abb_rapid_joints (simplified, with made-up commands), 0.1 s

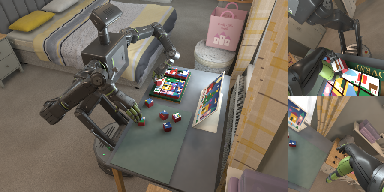R joints 99 94 -59 120 -87 91 -154, 352 -410 1177, 0 0 -100, 100 0 0, 96, tips 15 -12 123, 21 106 124, 4 106 125, -13 107 122, -28 104 102. L joints 68 67 -88 113 117 -78 -97, 283 233 878, -5 -5 -100, 70 71 -7, 41, tips 16 -18 124, 23 -74 125, 6 -74 125, -10 -42 56, -22 -42 51. Torso joints 434. Base. Camera 692 -1000 1909, -29 67 -68, 93 36 -4
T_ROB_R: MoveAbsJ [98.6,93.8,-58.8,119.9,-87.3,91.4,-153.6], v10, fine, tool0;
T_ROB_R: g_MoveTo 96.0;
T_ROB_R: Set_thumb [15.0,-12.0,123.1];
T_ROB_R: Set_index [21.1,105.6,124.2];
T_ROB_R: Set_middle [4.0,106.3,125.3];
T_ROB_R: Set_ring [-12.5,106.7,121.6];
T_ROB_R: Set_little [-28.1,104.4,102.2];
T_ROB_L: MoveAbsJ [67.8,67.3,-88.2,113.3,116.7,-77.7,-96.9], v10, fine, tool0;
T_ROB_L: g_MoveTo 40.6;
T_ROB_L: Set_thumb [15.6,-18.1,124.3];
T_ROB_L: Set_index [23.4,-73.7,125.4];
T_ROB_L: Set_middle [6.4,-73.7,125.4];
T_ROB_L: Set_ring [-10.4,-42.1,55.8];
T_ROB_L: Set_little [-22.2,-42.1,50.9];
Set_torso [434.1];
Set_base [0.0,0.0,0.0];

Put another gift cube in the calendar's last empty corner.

T_ROB_R: MoveAbsJ [98.6,93.8,-58.8,119.9,-87.4,91.4,-153.5], v10, fine, tool0;
T_ROB_R: Set_thumb [14.9,-12.0,123.1];
T_ROB_L: MoveAbsJ [65.6,77.6,-86.7,108.1,121.2,-77.6,-102.0], v500, fine, tool0;
T_ROB_L: g_MoveTo 25.6;
T_ROB_L: Set_thumb [16.5,-32.9,121.4];
T_ROB_L: Set_index [22.7,-66.5,124.2];
T_ROB_L: Set_middle [6.1,-66.6,123.9];
T_ROB_L: Set_ring [-10.7,-42.3,55.7];
T_ROB_L: Set_little [-21.8,-42.1,50.8];
